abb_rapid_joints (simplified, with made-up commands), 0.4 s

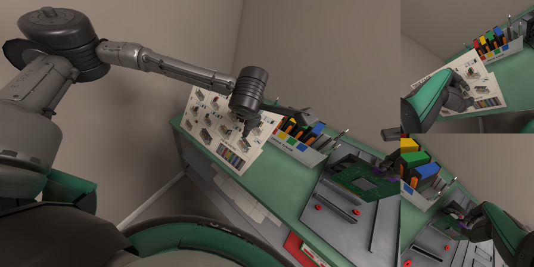R joints 22 103 -36 125 52 -62 71, 395 -449 191, -7 -12 -99, 88 -48 0, 3, tips 15 37 124, 23 56 126, 6 55 125, -10 41 57, -22 41 51. L joints 102 27 -99 121 58 -75 85, 400 -41 240, 0 0 -100, -97 26 0, 9, tips 15 -30 124, 15 -63 125, 7 -44 75, -10 -41 66, -22 -39 59. Torso joints 363. Base. Head 17 49. Camera 87 22 567, 61 19 -77, 28 -96 -1
T_ROB_R: MoveAbsJ [22.4,103.3,-36.0,125.2,52.2,-61.6,71.1], v10, fine, tool0;
T_ROB_R: g_MoveTo 3.4;
T_ROB_R: Set_thumb [15.2,37.1,124.4];
T_ROB_R: Set_index [23.0,55.8,125.5];
T_ROB_R: Set_middle [6.0,55.1,125.3];
T_ROB_R: Set_ring [-9.6,41.0,56.8];
T_ROB_R: Set_little [-21.6,41.2,51.4];
T_ROB_L: MoveAbsJ [101.8,27.0,-99.3,120.6,58.4,-75.4,85.4], v10, fine, tool0;
T_ROB_L: g_MoveTo 8.5;
T_ROB_L: Set_thumb [15.1,-30.1,124.3];
T_ROB_L: Set_index [15.1,-63.3,125.4];
T_ROB_L: Set_middle [6.6,-43.9,74.6];
T_ROB_L: Set_ring [-10.0,-40.6,65.9];
T_ROB_L: Set_little [-21.7,-39.4,59.3];
Set_torso [363.4];
Set_base [0.0,0.0,0.0];
Set_head [16.5,48.7];

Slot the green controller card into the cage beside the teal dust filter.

T_ROB_R: MoveAbsJ [27.0,103.9,-25.5,124.5,64.6,-71.1,61.7], v300, fine, tool0;
T_ROB_R: g_MoveTo 0.0;
T_ROB_R: Set_thumb [16.3,49.5,119.6];
T_ROB_R: Set_index [22.0,48.9,122.6];
T_ROB_R: Set_middle [6.1,48.8,122.5];
T_ROB_R: Set_ring [-10.1,43.4,55.5];
T_ROB_R: Set_little [-21.2,41.0,51.4];
T_ROB_L: MoveAbsJ [101.8,27.0,-99.3,120.5,58.4,-75.4,85.3], v10, fine, tool0;
T_ROB_L: g_MoveTo 8.7;
T_ROB_L: Set_thumb [14.6,-30.5,124.9];
T_ROB_L: Set_index [15.0,-63.2,125.9];
T_ROB_L: Set_middle [6.6,-43.8,74.5];
T_ROB_L: Set_ring [-10.0,-40.7,65.4];
T_ROB_L: Set_little [-21.3,-39.4,58.5];
Set_base [0.1,0.2,0.0];
Set_head [16.5,48.5];
